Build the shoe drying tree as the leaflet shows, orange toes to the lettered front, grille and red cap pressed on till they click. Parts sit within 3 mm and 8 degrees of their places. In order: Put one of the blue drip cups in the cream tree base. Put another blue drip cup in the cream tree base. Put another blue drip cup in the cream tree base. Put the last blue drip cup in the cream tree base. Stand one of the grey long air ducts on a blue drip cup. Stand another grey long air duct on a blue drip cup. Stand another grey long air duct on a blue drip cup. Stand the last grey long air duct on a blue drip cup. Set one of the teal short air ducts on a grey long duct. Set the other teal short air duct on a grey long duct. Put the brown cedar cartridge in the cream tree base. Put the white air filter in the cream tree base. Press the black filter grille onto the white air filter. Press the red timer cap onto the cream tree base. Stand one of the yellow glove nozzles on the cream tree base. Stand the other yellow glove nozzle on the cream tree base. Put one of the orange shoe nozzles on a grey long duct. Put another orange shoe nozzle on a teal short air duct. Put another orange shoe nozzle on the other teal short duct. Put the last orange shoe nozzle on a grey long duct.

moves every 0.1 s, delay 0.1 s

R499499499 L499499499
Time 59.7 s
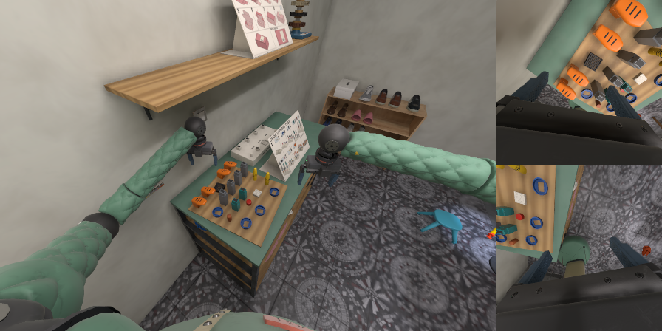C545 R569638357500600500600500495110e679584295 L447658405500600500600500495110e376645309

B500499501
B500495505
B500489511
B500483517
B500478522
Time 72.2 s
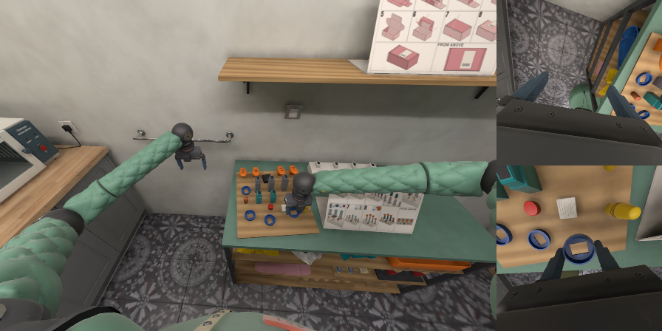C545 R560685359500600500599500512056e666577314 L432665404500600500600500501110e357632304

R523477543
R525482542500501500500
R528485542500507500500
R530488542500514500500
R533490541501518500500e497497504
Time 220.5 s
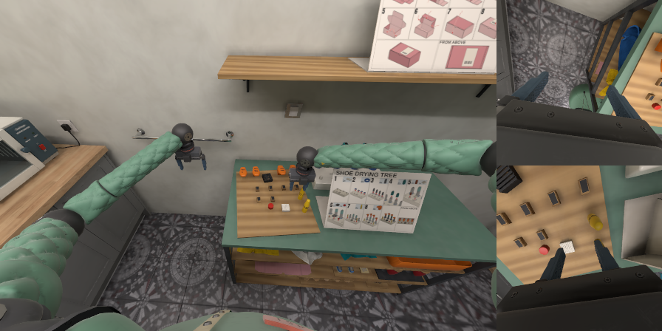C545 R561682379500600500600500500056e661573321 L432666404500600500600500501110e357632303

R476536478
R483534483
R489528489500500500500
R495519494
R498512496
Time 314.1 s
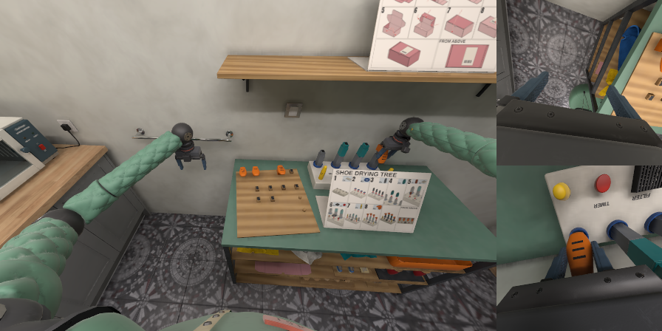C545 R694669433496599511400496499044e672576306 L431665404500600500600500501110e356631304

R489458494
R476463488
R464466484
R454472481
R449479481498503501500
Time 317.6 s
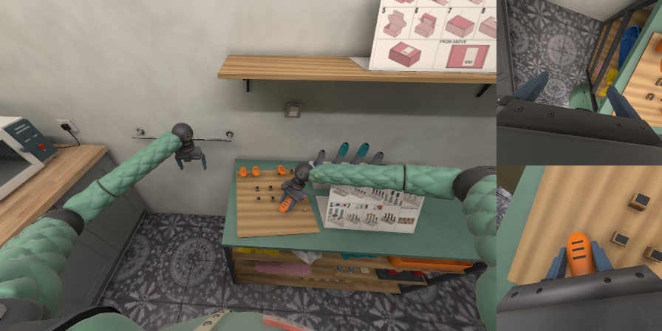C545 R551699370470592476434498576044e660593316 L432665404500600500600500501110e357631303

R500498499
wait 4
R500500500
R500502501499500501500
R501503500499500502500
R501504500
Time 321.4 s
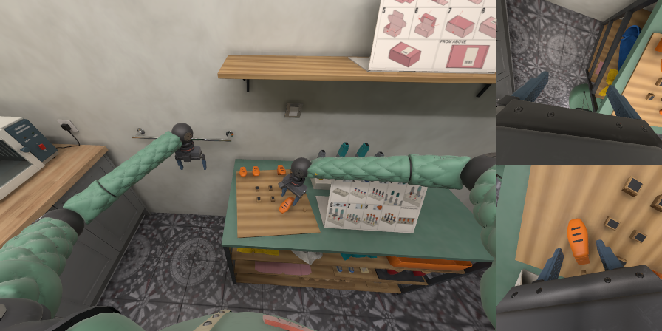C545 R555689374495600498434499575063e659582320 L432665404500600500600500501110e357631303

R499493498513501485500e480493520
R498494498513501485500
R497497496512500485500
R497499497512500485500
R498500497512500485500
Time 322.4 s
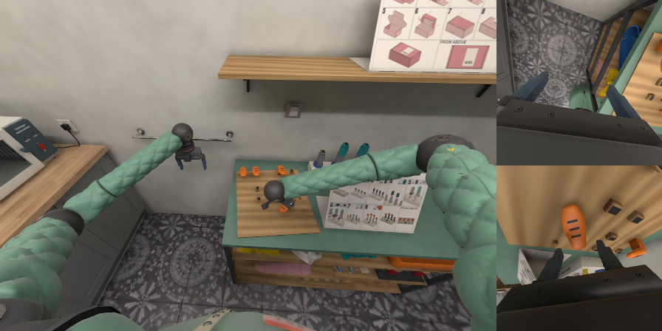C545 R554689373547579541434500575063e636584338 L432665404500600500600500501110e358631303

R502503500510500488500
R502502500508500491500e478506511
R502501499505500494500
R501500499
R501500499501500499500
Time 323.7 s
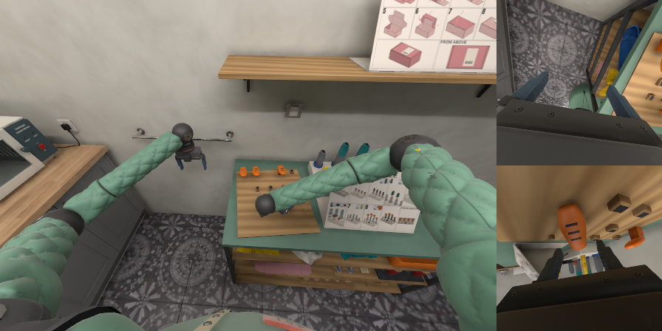C545 R554691373559562551435500576063e627587342 L432665404500600500600500501110e358631303

R501514498499500501500
R501520498
R501521499
R501518499
R501510499500499500500
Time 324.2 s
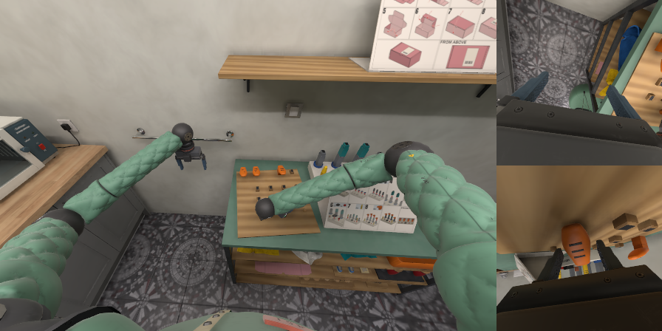C545 R554701373559563551435500576063e625593341 L432665404500600500600500501110e358631303

R501505498e495502502
hold
hold
hold
R501499499500500500473
hold
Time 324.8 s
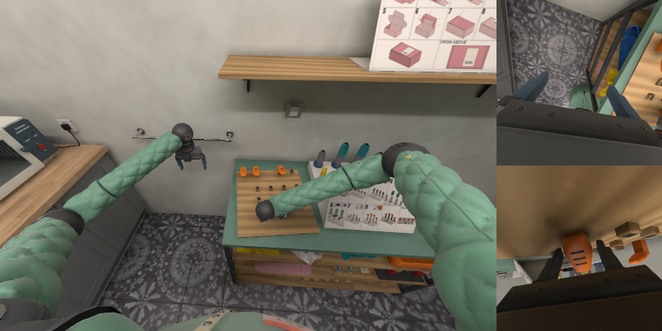C545 R555702373558563551434500575063e625593342 L432665404500600500600500501110e358631303

hold
hold
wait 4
R501489500
R503478501
R509465506
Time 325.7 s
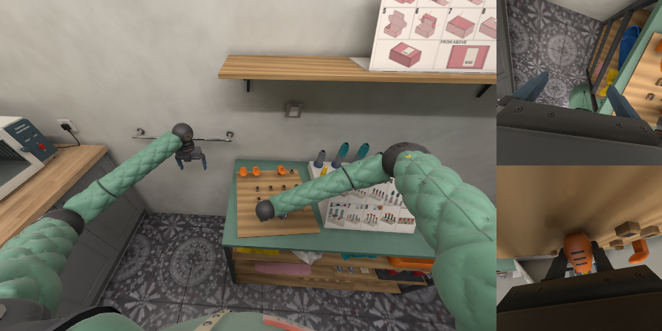C545 R555700373558563551434500575044e626591342 L432665404500600500600500501110e358631303

R515456512e518470498
R522453518e522463496
R528456521e523464493
R532459523e524467490
R533462524e526470487
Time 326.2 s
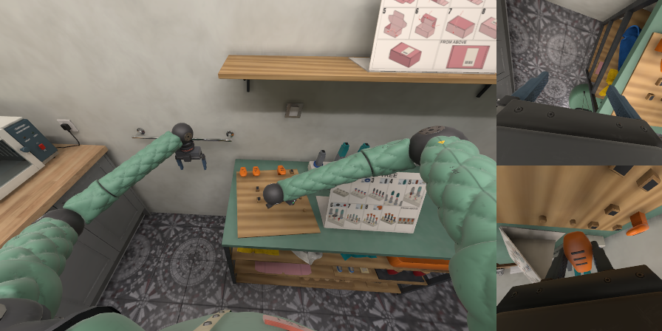C545 R565678382558563551434500575044e639573338 L432665404500600500600500501110e358631303

R536464525499499501500e529470483
R537467524498497503500e531471479
R538470523496493506500e536473472
R538472521493491507500e537473468
R540473520492489508500e537477464
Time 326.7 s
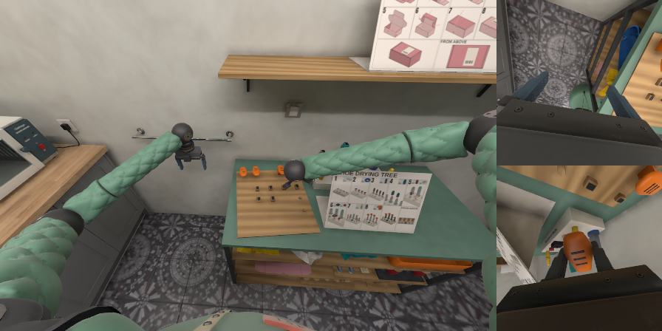C545 R583661395551569551429500571044e658556324 L432665404500600500600500501110e357631303

R542473519492489508500e536479462
R544475516491489508500e532483462
R545475514491489507500e528484464
R546479510491489507500e523489467
R546479507491490506500e521490468
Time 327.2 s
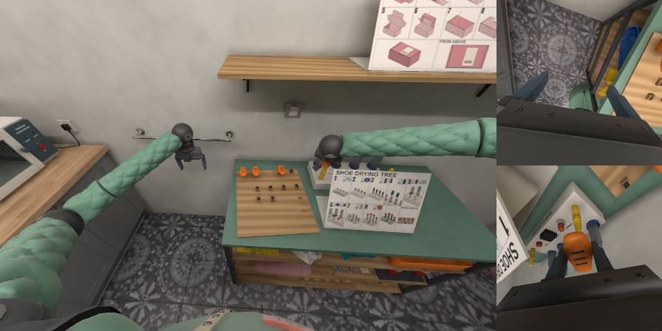C545 R606649405530583547416500555044e676546302 L432665404500600500600500501110e357631304

R549481505490490506500e518493470
R550482503490489505500e514495475
R551485502489489505500e511498480
R550488501489489504500e507499487
R551490502489489504500e503500494
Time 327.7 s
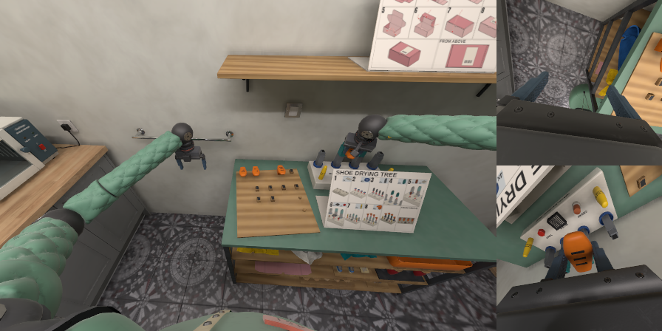C545 R633640408513593534407499537044e686543285 L432665404500600500600500501110e357631304

R550493504489489503500e500502500
R551496506489489503500e496504509
R551498509489489502500e492503517
R550501512489489502500
R547504515489490501500
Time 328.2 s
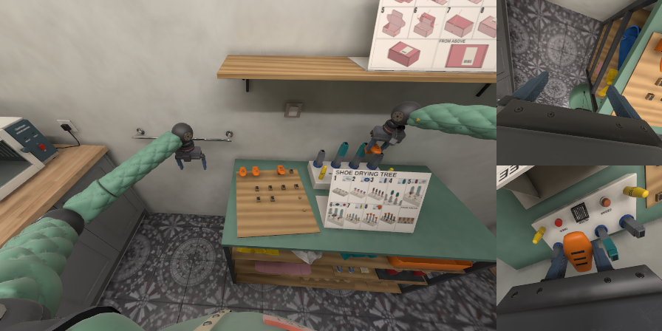C545 R660638413502599515402499518044e685545286 L431665404500600500600500501110e356631304

R547508519489490501500
R545511521491491500500
R543514524495494499500
R538515524
R531516521
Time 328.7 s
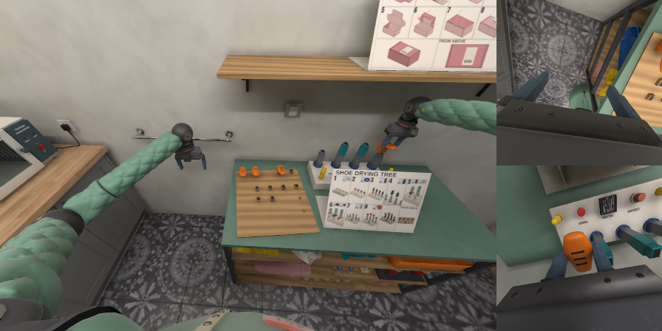C545 R685645424499600500400499504044e675552304 L431665404500600500600500501110e356631303

R523516516500500499500
R512512509
R505508504
R501503500
hold
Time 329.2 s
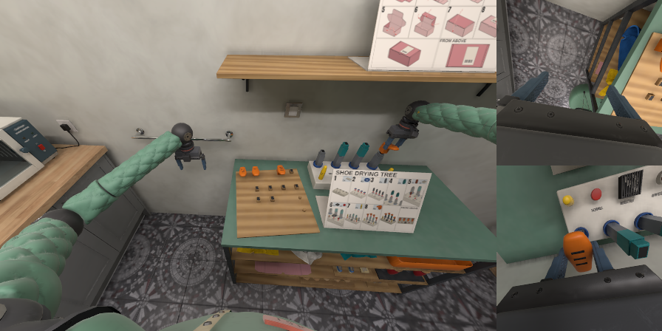C545 R694653431499600500400499503044e669558311 L431665404500600500600500501110e356631303

hold
hold
hold
hold
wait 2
R498498498
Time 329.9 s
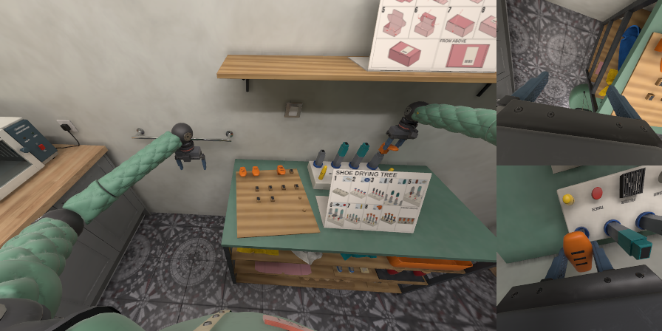C545 R694653431499600500400499503044e669559311 L431665404500600500600500501110e356631303

R497499497
R497501497
R498502498
R499503499e487508515 Le507502506
R499503499
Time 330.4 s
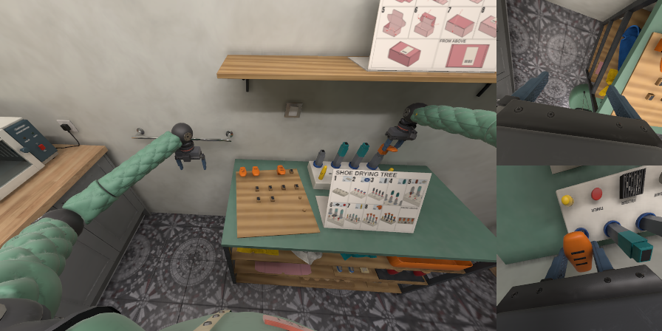C545 R694655431499600500400499503044e669559312 L431665404500600500600500501110e356631303

R498503499
R498504498
R499503498
R499502498
R498503498
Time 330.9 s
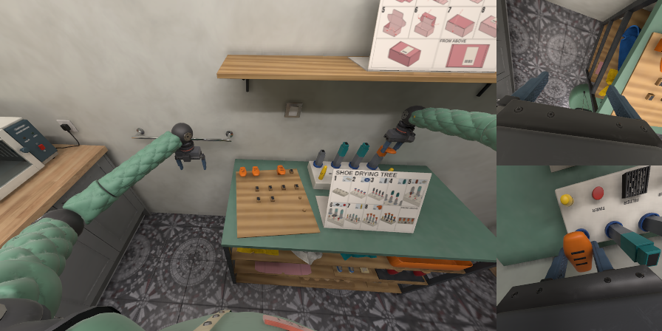C545 R694658431499600500400499503044e668560312 L431665404500600500600500501110e356631303

R498503498
R499502499
hold
hold
R499498498501500500517
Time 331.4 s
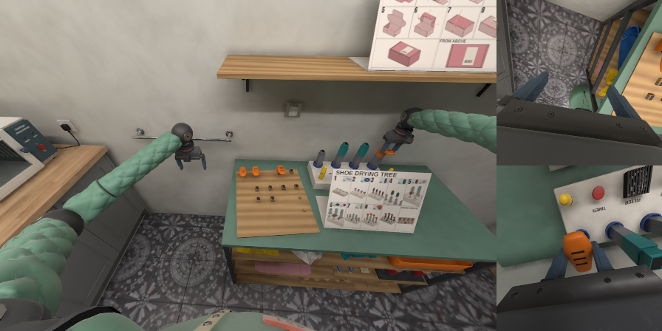C545 R694660431499600500400499503044e668561313 L431665404500600500600500501110e356631303

hold
R499497498500500500500
hold
hold
hold
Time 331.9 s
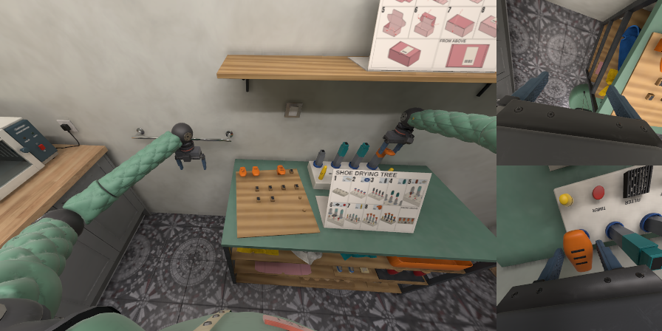C545 R693660431499600500400499503061e668561312 L431665404500600500600500501110e356631303

hold
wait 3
R497497498
hold
hold
R498497498
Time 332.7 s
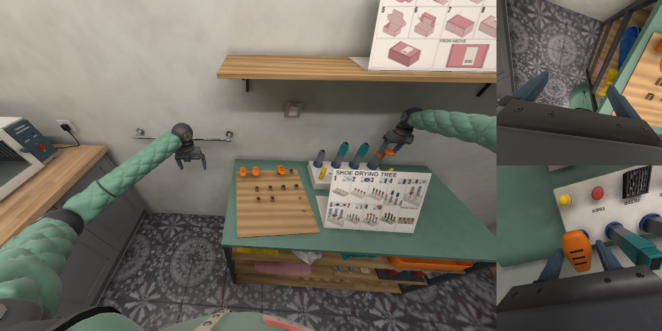C545 R693660431499600500400499503061e668561312 L431665404500600500600500501110e356631303

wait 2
Re490514512
Re491518510
Re492523509
Re492524507
R499499498e492527506
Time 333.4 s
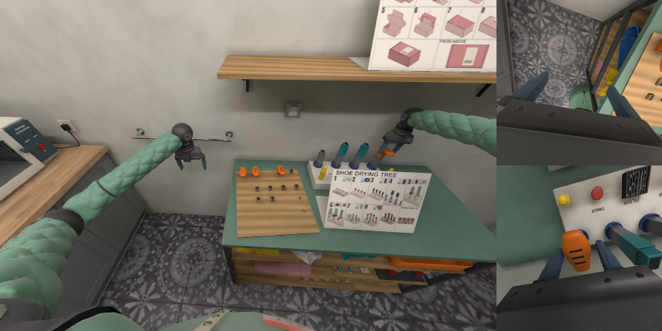C545 R693660431499600500400499503061e670567310 L431665404500600500600500501110e356632303

Re491526507
Re490524508
Re489522508
Re488522510
Re487523510
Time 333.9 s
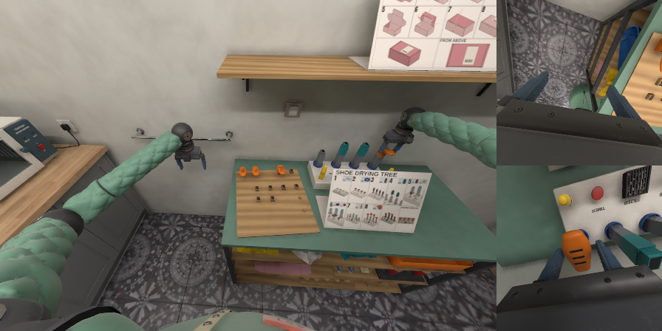C545 R693659431499600500400499503061e671576308 L431665404500600500600500501110e356631303

Re487522511
Re487520511
hold
hold
hold
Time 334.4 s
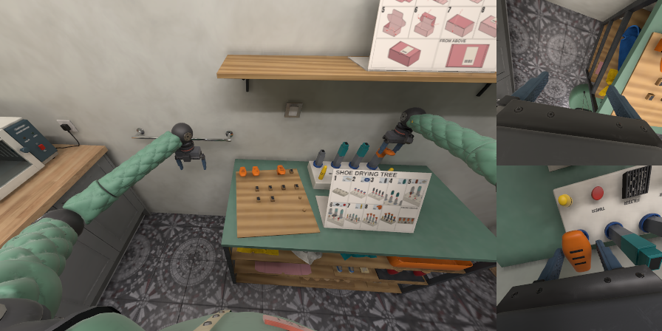C545 R693660431499600500400499503061e670582307 L431665404500600500600500501110e356631303

R498487498
R497476498
R489463497
R477460496
R463472494
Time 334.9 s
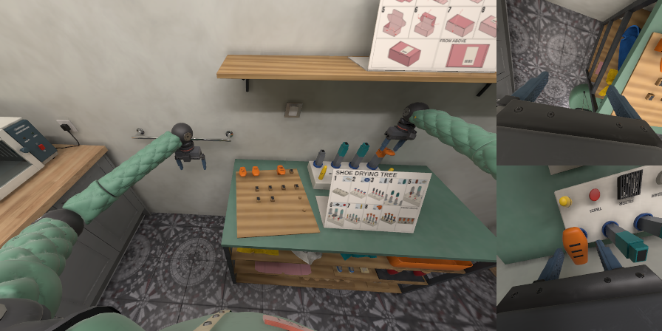C545 R690649430499600500400499503061e674577303 L431665404500600500600500501110e356631303

R450490494
R444504495
R444510497
R445513497
R445512497
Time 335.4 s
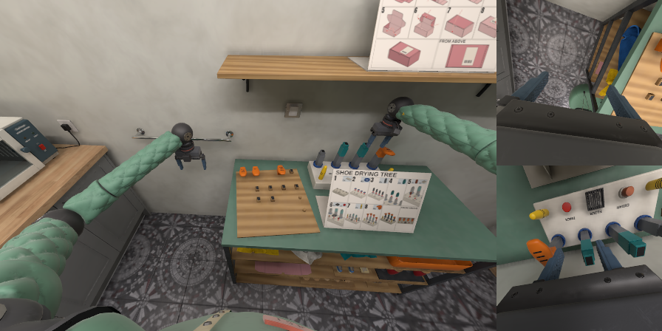C545 R663648428500600500400500503061e675579302 L431665404500600500600500501110e357631304

R445512498
R443513498500499500500
R444514499500498500500
R445513500500498500500
R445513500500498500500
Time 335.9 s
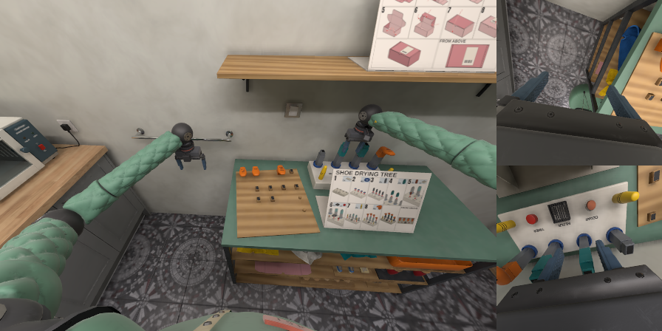C545 R635656428500600500400500502061e670584307 L431665404500600500600500501110e357631303

R445513500500498500500
R445514500500498500500e476511524
R446514500500498500500e474510526
R445514500500498500500
R447514500500498500500
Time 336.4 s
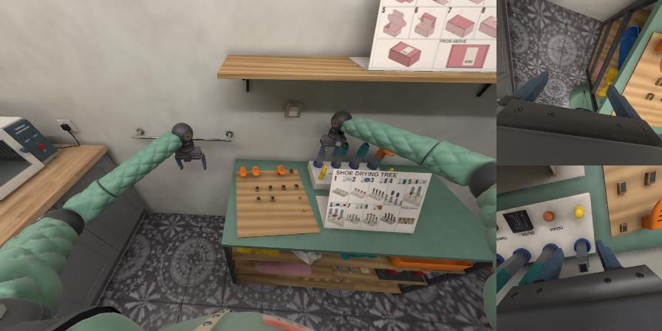C545 R605664428500600500400500498061e661589316 L432665404500600500600500501110e357631303

R446514500500497500500
R445515501
R446516501501498500500
R448516500500498500500
R448517500500498500500
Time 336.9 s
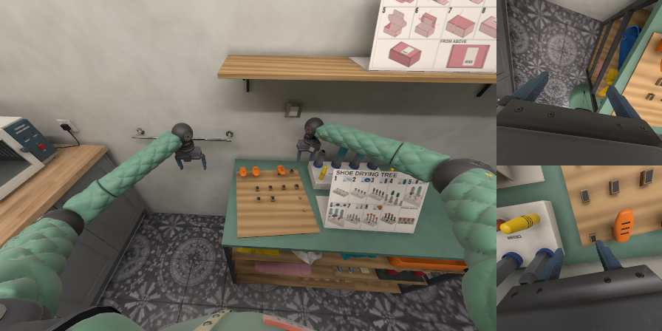C545 R577673428501600500400501494061e647596326 L432665404500600500600500501110e357631303

R452517501
R459517500
R468515500
R482512499
R491509499
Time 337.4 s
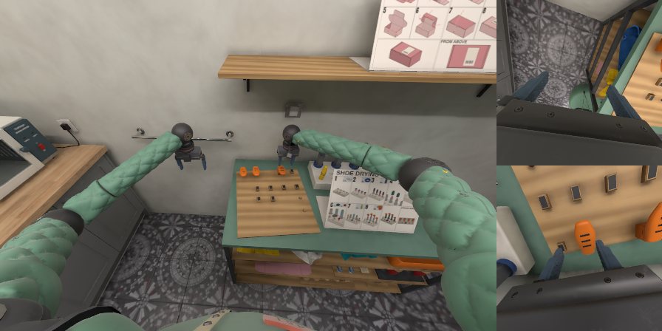C545 R555683429501600500400501493061e634602333 L432665404500600500600500501110e358631303

R498504499
hold
hold
hold
hold
R502499499
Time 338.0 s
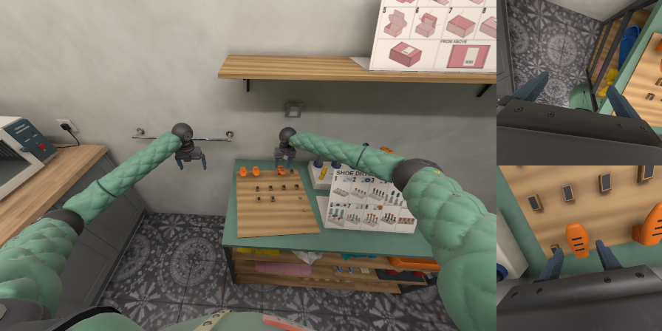C545 R553685429501600500400501493061e633602333 L432665404500600500600500501110e357631303

R503499499
hold
R501499499
R501499499
hold
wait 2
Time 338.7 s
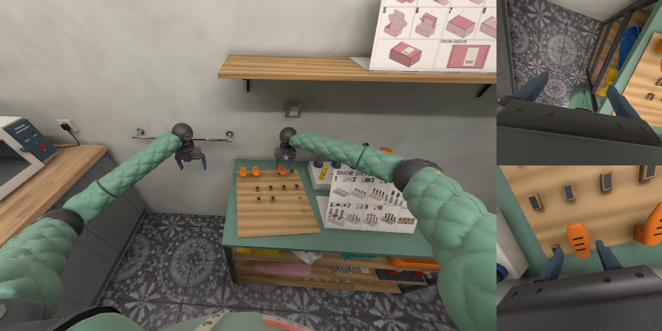C545 R554685429501600500400501493061e634602333 L432665404500600500600500501110e357631303

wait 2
R500504498
R500511496
R501519496
R501522498
R500518499
R501510499
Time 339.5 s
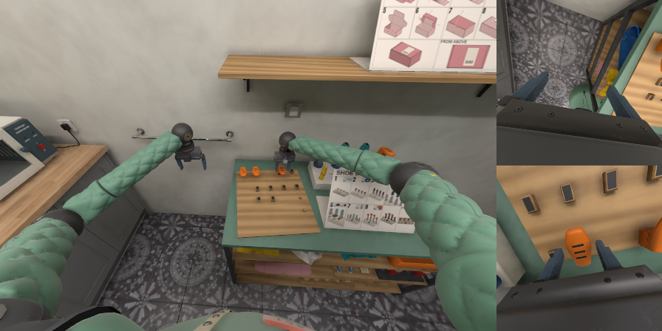C545 R554694428501600500400501493061e631607333 L432665404500600500600500501110e357631303

R501504499
hold
hold
R501498499500500501475
hold
